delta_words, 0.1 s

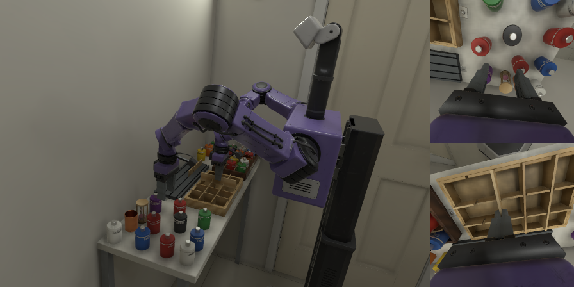R 69 608 1179, 0 100 0, -34 0 -94, 3. L -126 553 925, 0 100 0, -36 0 -93, 57. Base. Camera 677, 3 36 93, 100 -9 0

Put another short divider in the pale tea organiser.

R right 1 down 3 away 1 tipaway 0 close 3 L right 0 B500500500
